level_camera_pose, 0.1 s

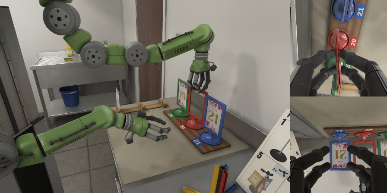R 67 421 627, 87 41 28, -31 0 95, 33, tips 18 -24 146, 18 25 147, -18 24 147, -18 -24 146. L 255 325 836, 0 100 0, -90 0 -44, 3, tips 19 7 146, 18 -12 147, -18 -9 146, -18 10 145. Base. Camera 541, -1 40 92, 100 2 0
R517605407587541528469500595033t500500500i500500500m500500500r500500500 L564581459500600500410500456003t500500500i500500500m500500500r500500500 B500500500

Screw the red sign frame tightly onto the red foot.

R517605407587541528469500595032t500500499r500501500 L564582459499600500400499503000t500477486i500534480m500529482r500471483
